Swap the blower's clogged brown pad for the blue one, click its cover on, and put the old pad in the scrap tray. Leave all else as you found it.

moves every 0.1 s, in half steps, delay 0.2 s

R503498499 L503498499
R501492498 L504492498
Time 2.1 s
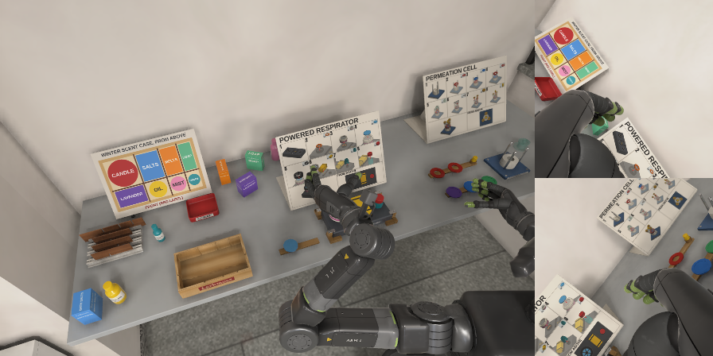C547 R640703407419521554557513581096t515488623i521606624m504606625r487607622l472604602e738693379 L532659394528514595596495473096t515512623i521394624m504394625r487393622l472396602e503715319

R502480497e496504507 L503480495e501484496
R502466494502500501500e494502506 L503464492502500501500e499470494
R503452495e496490499 L500452493e498454484
R502444497e496480495 L502442494e501438469
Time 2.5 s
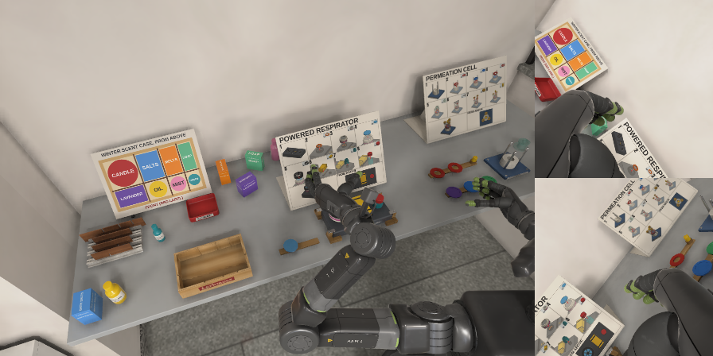C547 R640699406419520554557513581096t515488623i521606624m504606625r487607622l472604602e738694380 L532655394528513595596495473096t515512623i521394624m504394625r487393622l472396602e503711317

R502446497e497478493 L502444497e502434465
R503452499e497474493 L504450501e502440472
R503456502e498474492 L504456501e501450481
R503464502e500476493 L503462502e499460490
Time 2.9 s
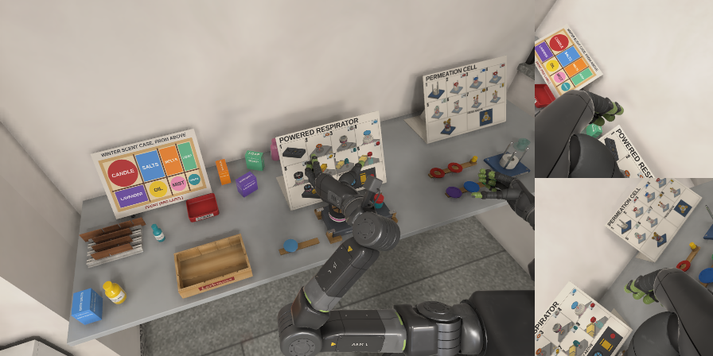C547 R640688405419520554557513581096t515488623i521606624m504606625r487607622l472604602e737689378 L532644392528513595596495473096t515512623i521394624m504394625r487393622l472396602e504698310

R502466501e499478494 L503464502e499460490
R502464501e499476494 L502462504e499458490
R502462501e499474494 L503460502e499456487
R503458502e499474494 L503458502e500452486
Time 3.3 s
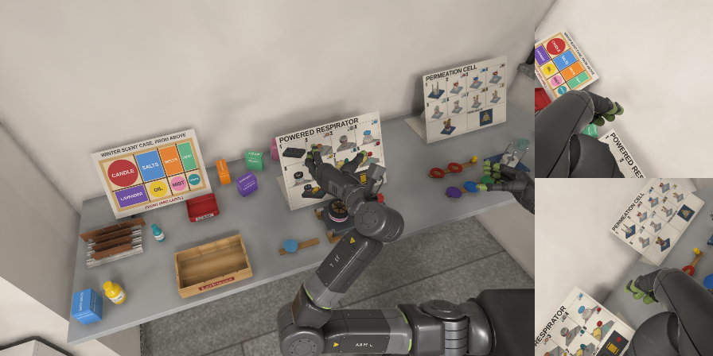C547 R640680406419520554557513581096t515488623i521606624m504606625r487607622l472604602e737684377 L532637393528513595596495473096t515512623i521394624m504394625r487393622l472396602e504688307

R503458502e499474494 L503458502e501450488
R502460504e498476496 L502458504e499454494
R502468504e498480496 L502466504e496468509
R502482504498500499500e497494501 L504480505498500499500e497482512
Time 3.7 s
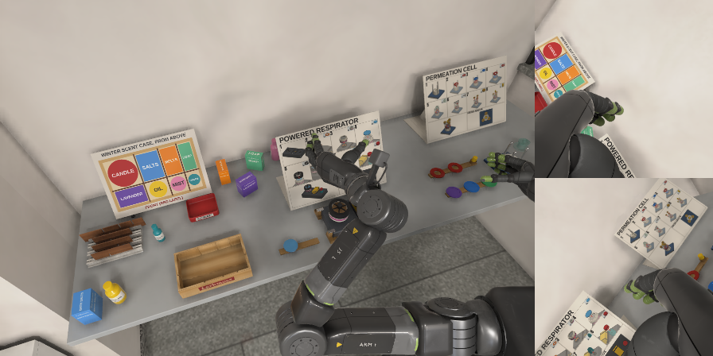C547 R640673406419520554557513581096t515488623i521606624m504606625r487607622l472604602e737680376 L532630393528513595596495473096t515512623i521394624m504394625r487393622l472396602e504681305

Re498506503 L504492505
hold
hold
hold
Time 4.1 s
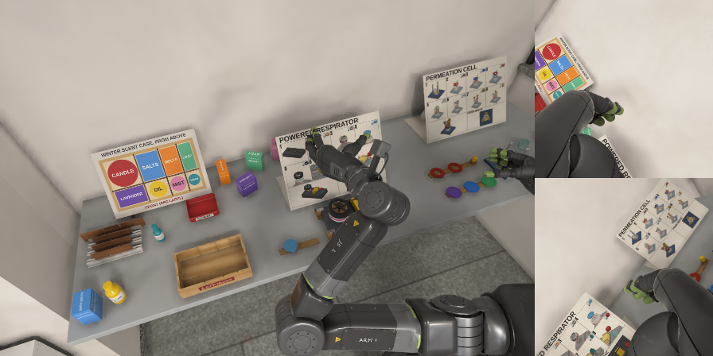C547 R640670407419521554557513581096t515488623i521606624m504606625r487607622l472604602e737678375 L532627394528514595596494473096t515512623i521394624m504394625r487393622l472396602e503676306

L503496499
hold
B499503500
B498509499
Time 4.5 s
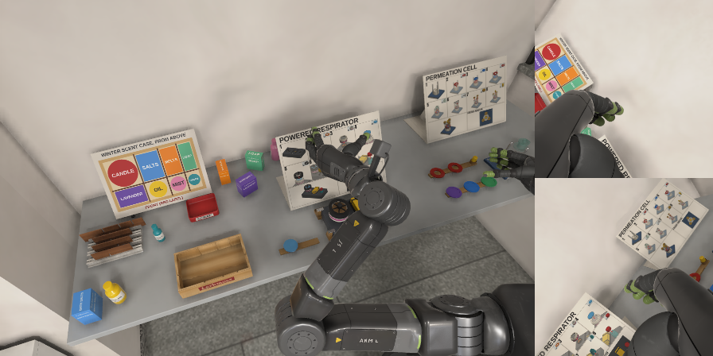C547 R640670406419521554557513581096t515488623i521606624m504606625r487607622l472604602e737678376 L532626394528513595596495473096t515512623i521394624m504394625r487393622l472396602e503676306

B496517498
R496498499 B494525497
B493533497
B492540496
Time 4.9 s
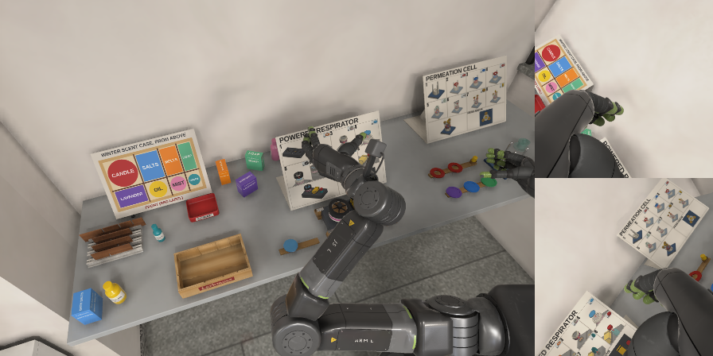C547 R635670406419521555558513581096t515488623i521606624m504606625r487607622l472604602e730678374 L527626394528514595596495472096t515512623i521394624m504394625r487393622l472396602e497676305

B490545495
B489551494
B488554494
B487557494
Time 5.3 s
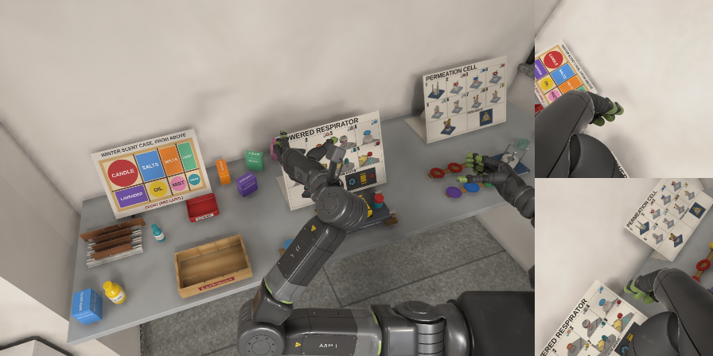C547 R619670403420521556559513580096t515488623i521606624m504606625r487607622l472604602e718678370 L511626392529514595596495471096t515512623i521394624m504394625r487393622l472396602e483676304

B487561494
B487562493
B487562493
B487560494
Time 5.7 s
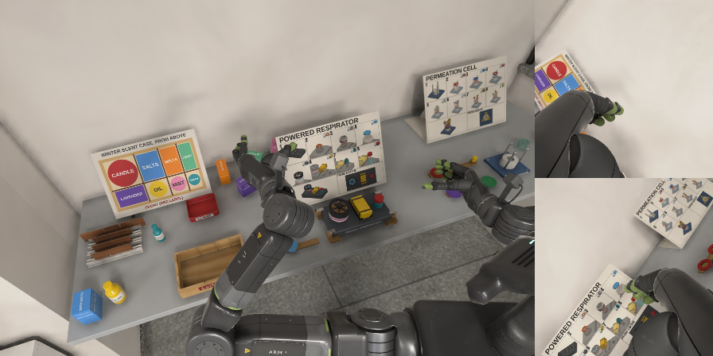C547 R592670398421521557560513579096t515488623i521606624m504606625r487607622l472604602e688678363 L484626389531513594595495469096t515512623i521394624m504394625r487393622l472396602e452676302

B487558494
B487555494
B488551494
B490547495
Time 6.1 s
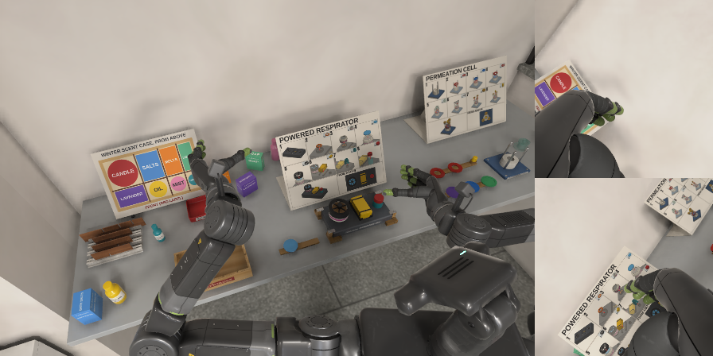C547 R569670394422521559562513578096t515488623i521606624m504606625r487607622l472604602e664678357 L460626387533513593594494467096t515512623i521394624m504394625r487393622l472396602e427675301

B491541496
B493534497
B494527497
B496520498
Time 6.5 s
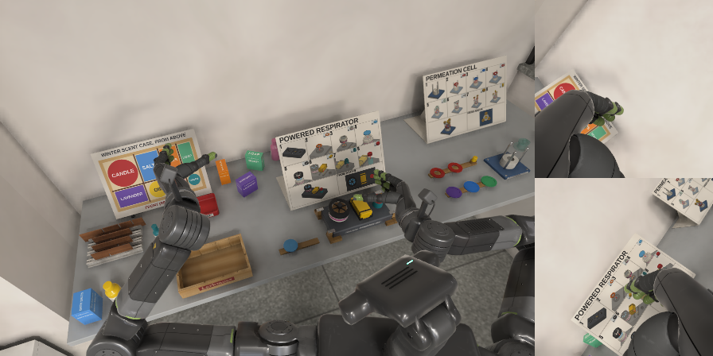C547 R553670392423521560563513577096t515488623i521606624m504606625r487607622l472604602e650678354 L444626386534513593594494466096t515512623i521394624m504394625r487393622l472396602e412675300

B497511499
hold
hold
hold
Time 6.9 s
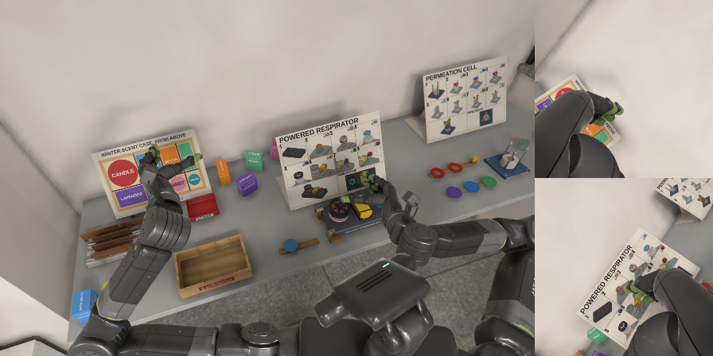C547 R546670391423521560563513576096t515488623i521606624m504606625r487607622l472604602e642679352 L438626386535513593594494466096t515512623i521394624m504394625r487393622l472396602e403675300

hold
hold
hold
hold
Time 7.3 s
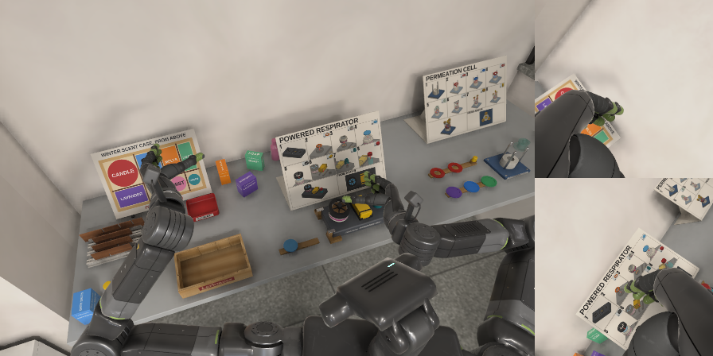C547 R547670391423521560563513577096t515488623i521606624m504606625r487607622l472604602e641678353 L438626386535514593594495466096t515512623i521394624m504394625r487393622l472396602e403676300

hold
hold
Rm500497500
Ri498500500m500480498r500487501l500497502 L502498501
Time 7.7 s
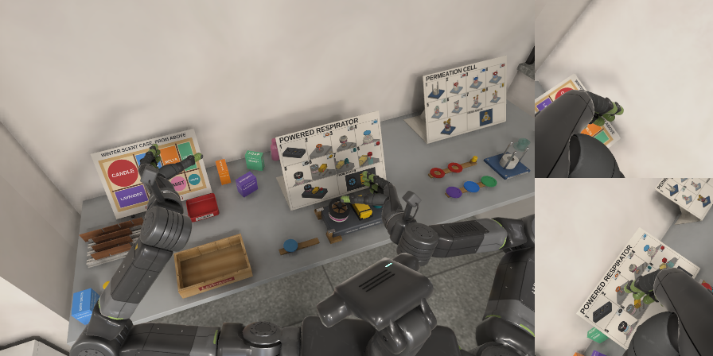C547 R547670391423521560563513577096t515488623i521606624m504606625r487607622l472604602e641678352 L438626386535513593594495466096t515512623i521394624m504394625r487393622l472396602e403675300

Ri496500500m500453483r500460494l502476507
Ri495500500m502446459r502440468l506444494
Rm503463455r503452451l507441464
Ri498500500m502487470r502479456l504465454
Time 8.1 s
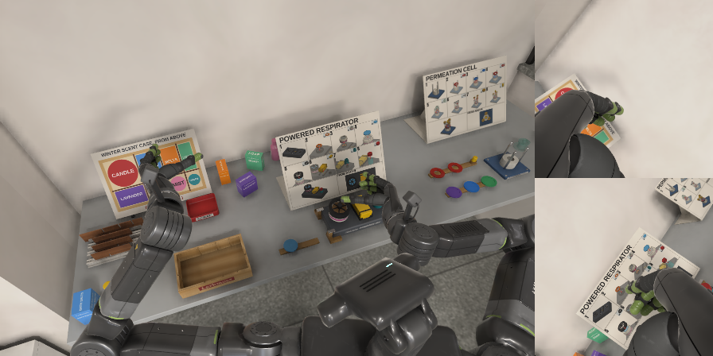C547 R547670391423521560563513577078t515488623i517606624m504557605r487561612l474573609e641678353 L438626386535513593594494466096t515512623i521394624m504394625r487393622l472396602e403676300

Rr501496477l501494469
Rm500500496l500501487
hold
Rr500500498l501500498 Lm500503500
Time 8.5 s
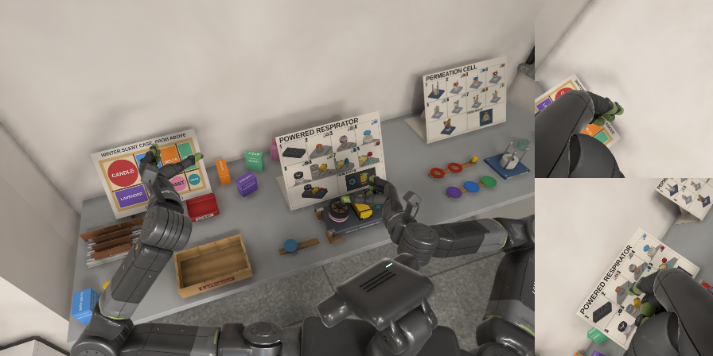C547 R547670391423521560563513577072t515488623i515605624m506544575r490540568l478539563e641678352 L438626386535513593594495466096t515512623i521394624m504394625r487393622l472396602e403676300

Rl500500499 Li498500500m500520498r500513502l500503502
Li496500500m500547483r501546492l502524507
Li495500500m502554459r502560468l506556494
Lm503537455r502547450l507559464
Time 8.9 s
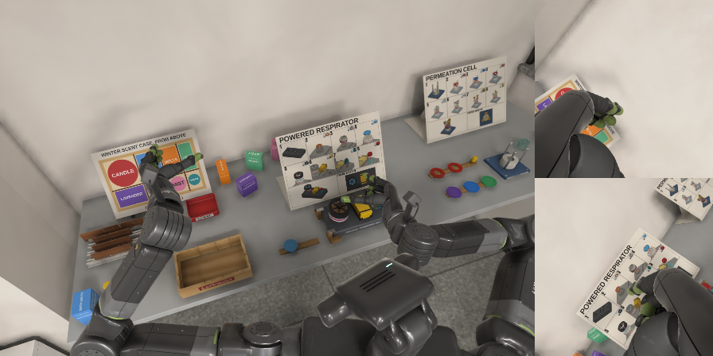C547 R547670391423521560563513577072t515488623i515606624m506544574r490540566l479539560e641678352 L438626386535513593594494466095t515512623i520394624m504409624r488403623l472398604e403676300

Li498500500m502513470r502518457l504535454
Lr501503478l501506469
Lm500500496l500499487
Lr500500498
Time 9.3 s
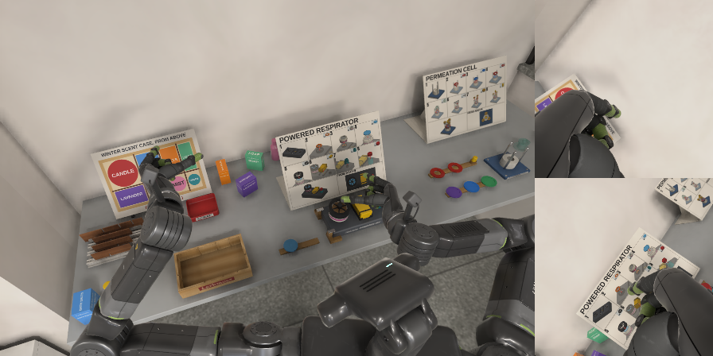C547 R547670391423521560563513577072t515488623i515606624m506544574r490540566l478539560e641678352 L438626386535513593594494466072t515512623i515395624m506456576r490460569l478462565e403676300

L503500502r500500498l500500498
L502508508498500499500l500500499
L502522516494500498500
L504538527489502498500
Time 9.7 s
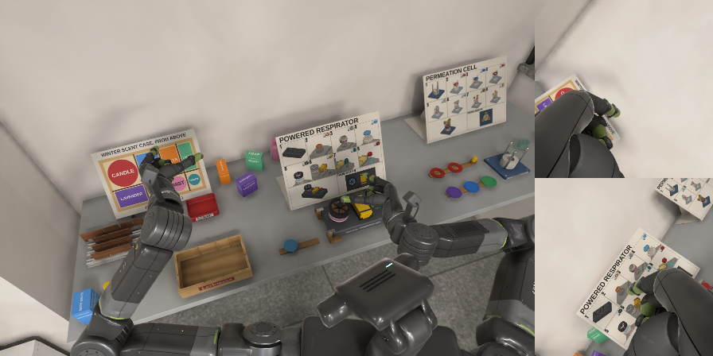C547 R547670391423521560563513577072t515488623i515606624m506544574r490540566l478539560e641678352 L438627387535514593594494466072t515512623i515394624m506456574r490460566l478461560e403676301

L507556536486502500500e499524523
L512570544483504501500
L519582551479506498500e503534536
R502498501 L533594555477508499500e502534540
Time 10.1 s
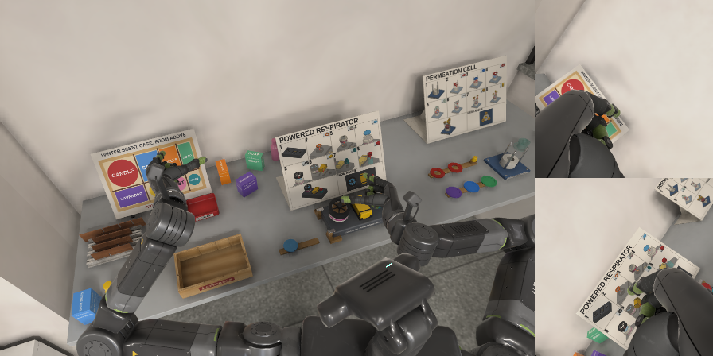C547 R547670391423521560563513577072t515488623i515606624m506544574r490540566l478539560e641678353 L439638393536522591593490465072t515512623i515394624m506456574r490460566l478461560e403681306

L544602556474510502500e507534550
L558608553472512506500e512540561
L574612552473516508500e519538565
L585612545473518511500e522536565
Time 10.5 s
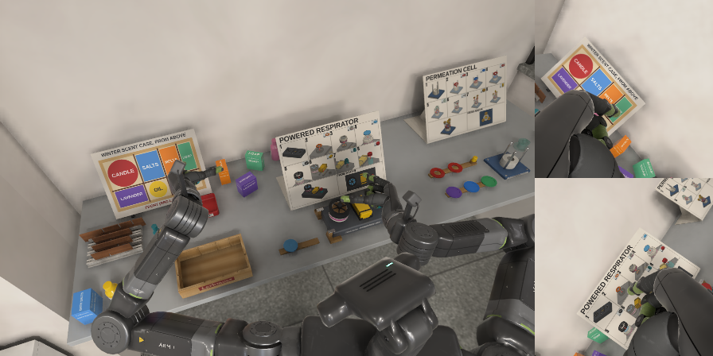C547 R547670391423521560563513577072t515488623i515606624m506544574r490540566l478539560e641678352 L447660404542538582591484461072t515512623i515394624m506456574r490460566l478461560e405689316

L596610536472520513500e527530568
L605608527474522517500e531526569
L611602517477526521500e537522570
L612596505478526522500e539516567
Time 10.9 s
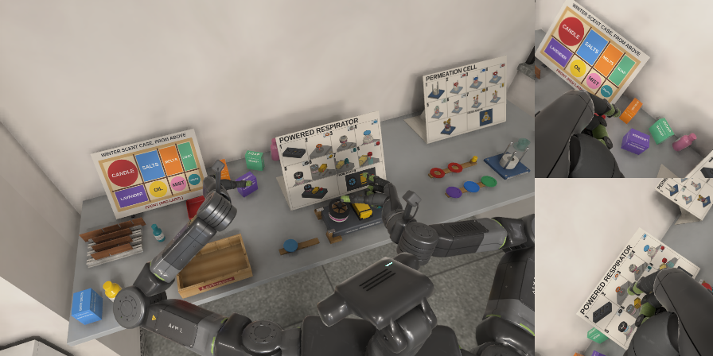C547 R547670391423521560563513576072t515488623i515606624m506544574r490540566l478539560e641678353 L463681412548554569587483453072t515512623i515394624m506456574r490460566l478461560e408694327

L609586496480526523500e540512565
L602578488483526525500e541506561
L590568483488526526500e541504554
L578558480490522522500e537500546
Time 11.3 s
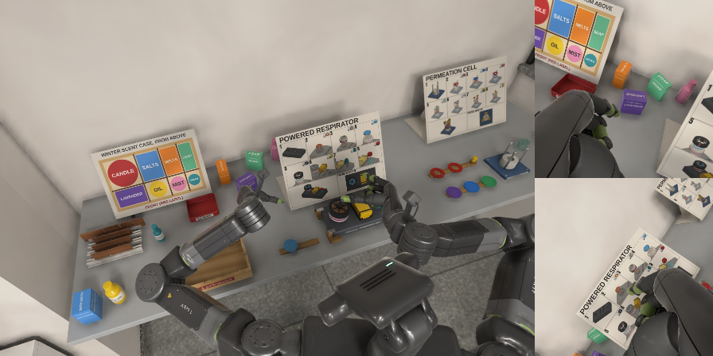C547 R547670391423521560563513576072t515488623i515606624m506544574r490540566l478539560e641678353 L488704412549573549578490438072t515512623i515394624m506456574r490460566l478461560e419698345

L568550478491520521500e537498542
L556540477495518518500e533496534
L544530481497514515500e524494526
L532524485497510512500e520496521
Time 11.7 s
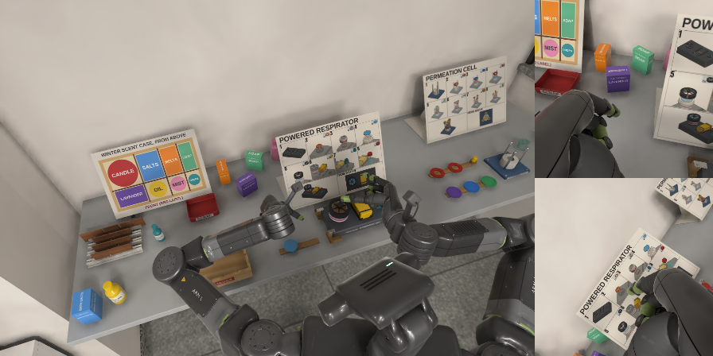C547 R547670391423521560563513576072t515488623i515606624m506544574r490540566l478539560e641678353 L502715408543582537569497427072t515512623i515394624m506456574r490460566l478461560e426698353

L519512489497508508500e511496512
L510506492
hold
hold
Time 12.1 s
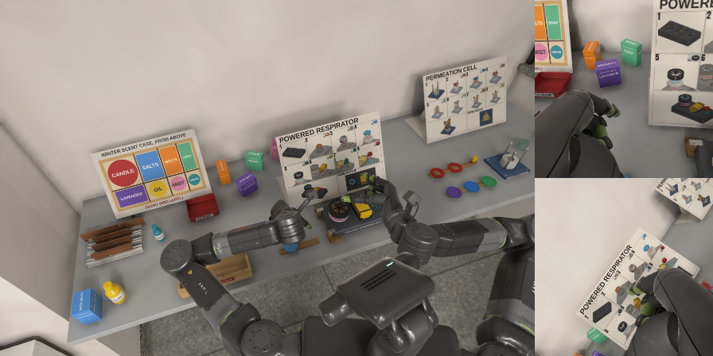C547 R547670391423521560563513576072t515488623i515606624m506544574r490540566l478539560e641678353 L506719405540585533565500424072t515512623i515394624m506456574r490460566l478461560e429697356

hold
hold
hold
L501496498
L502496497502500501500
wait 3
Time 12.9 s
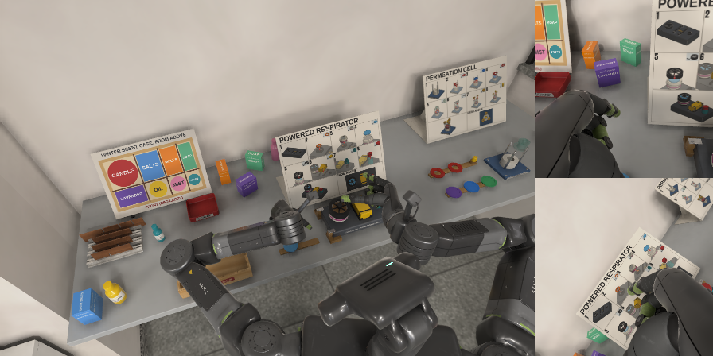C547 R547670391423521560563513576072t515488623i515606624m506544574r490540566l478539560e641678353 L507719405540585534565500424072t515512623i515394624m506456574r490460566l478461560e429697356

R504518512496498492500t500501500i500499500
R507540529491496482500t500511503i500489503m500500499r500501499l501500499
R512562544486494474500t500502500i500499500m500499500r500501500l501500500
R513570552486494471500t500501500i499500500r500500501
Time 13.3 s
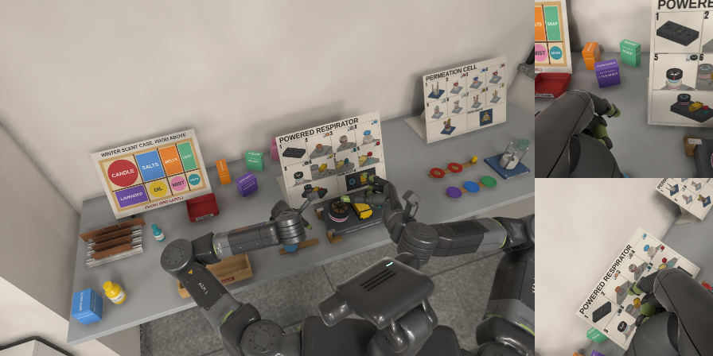C547 R547673393423525559563512577070t515489623i515604624m506544574r490540566l478539560e642679352 L507719405540585534565500424072t515512623i515394624m506456574r490460566l478461560e429697356

R514578558483492467500i500503499m500500501
R513580559482492466500t500499500
R513582559483492464500
R510582557483492464500
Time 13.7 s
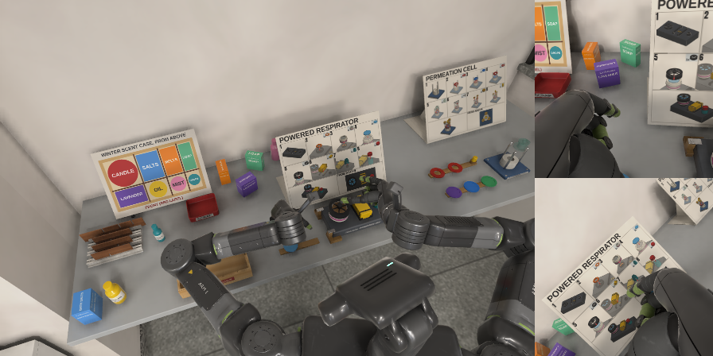C547 R549687403427544552561508579066t515492624i515602625m506543574r490540566l479539560e644682351 L507719405540585534564500424072t515512623i515394624m506456574r490460566l478461560e429697356

R510584557482492466500
R509584552483494467500
R507582540486494471500
R504580527488494475500
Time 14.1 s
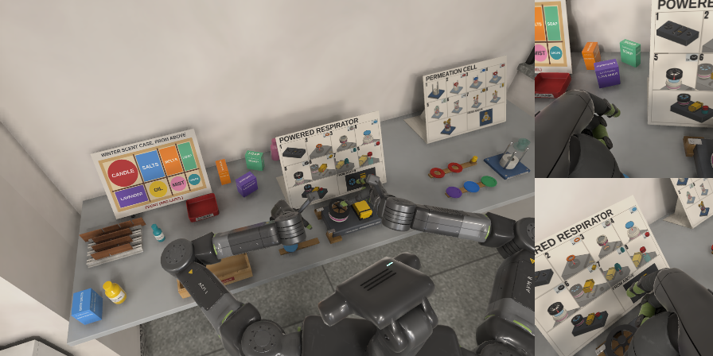C547 R552708416440570539557503582066t515491624i515602625m506544575r490540566l479539560e640685354 L507719405540585534565500424072t515512623i515394624m506456574r490460566l478461560e429697356

R503570514491496482500
R502556504494498487500
R503532499497500493500
R501510498499500497500
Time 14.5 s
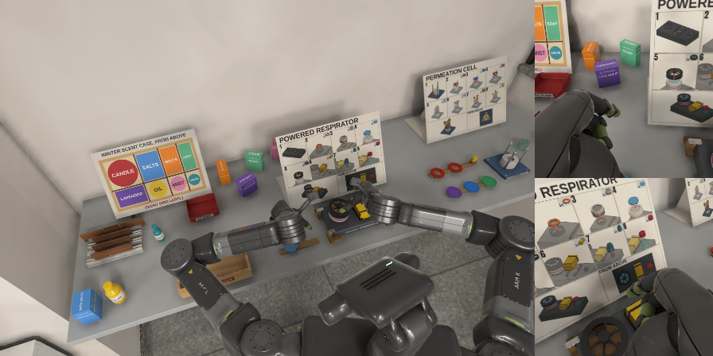C547 R553724421451582531554501584066t515491624i515602625m506544575r490540566l479539560e636688356 L507719405540585534565500424072t515512623i515394624m506456574r490460566l478461560e429697356

hold
hold
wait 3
R502494497
R503494495
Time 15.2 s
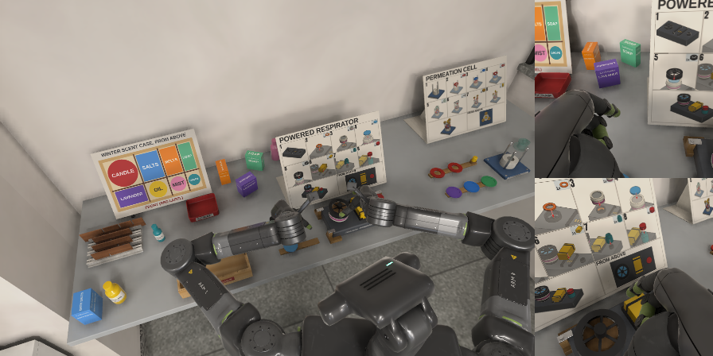C547 R553727422453583530554500584066t515491624i515602625m506544575r490540566l479539560e635689357 L507719405540585534564500424072t515512623i515394624m506456574r490460566l478461560e429697356

hold
hold
hold
R495504504
R491512511
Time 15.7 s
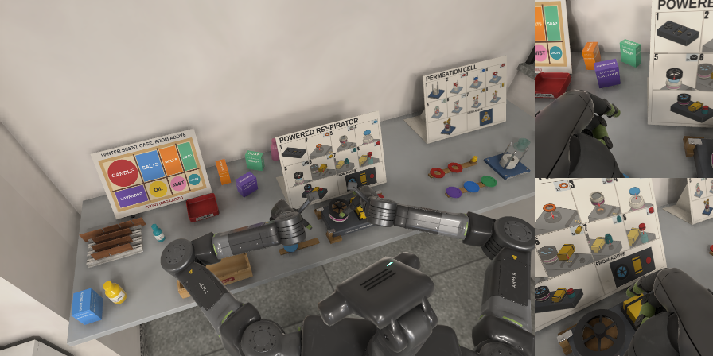C547 R553726421453583530554500584066t515491624i515602625m506544575r490540566l479539560e636689356 L507719405540585534564500424072t515512623i515394624m506456574r490460566l478461560e429697356

R483524518
R481530521
R481536518
R486538514e480514508
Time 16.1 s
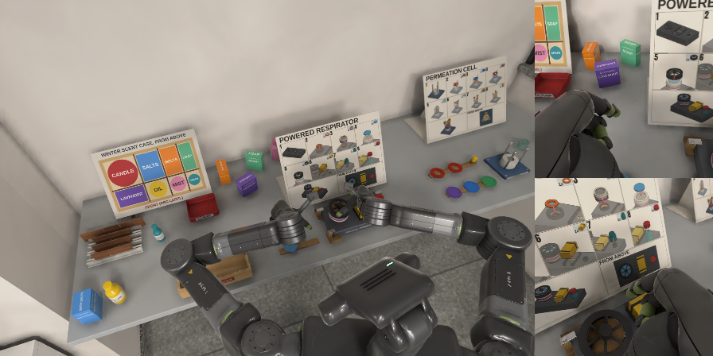C547 R550731425453583530554500584066t515491624i515602625m506544575r490540566l479539560e632691358 L507719405540585534565500424072t515512623i515394624m506456574r490460566l478461560e429697356

R493538507
R499532502
R501526498
R501516498
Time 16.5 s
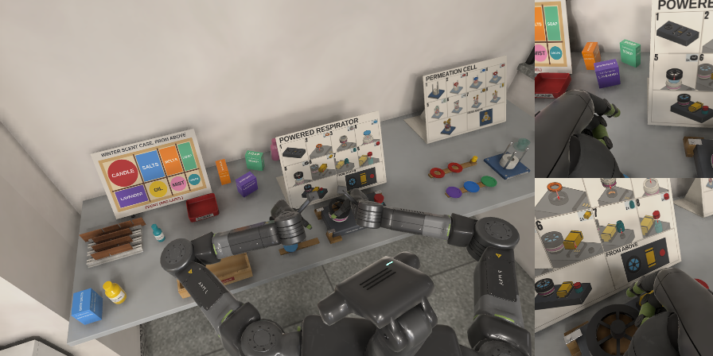C547 R548739427453583530554500584066t515491624i515602625m506544575r490540566l479539560e629694359 L507719405540585534564500424072t515512623i515394624m506456574r490460566l478461560e429697356

R501506498
hold
hold
Rt500504500i500494501 Lt500497501i500502501
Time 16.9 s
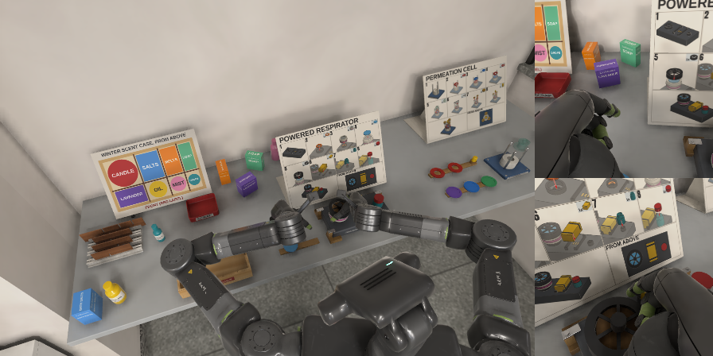C547 R547742427453583530554500584066t515491624i515602625m506544575r490540566l479539560e629696359 L507719405540585534564500424072t515512623i515394624m506456574r490460566l478461560e429697356

Rt500510500i500488501 Lt500492502i500508502
Rt500511499i500486495 Lt500489501i500512501
Rt500511494i500490493 Lt500488500i500511500
Rt500506495i500500501 Lt500491497i500507497
Rt500507500i500494502m500500499r500500499 Lt500491492i500508489
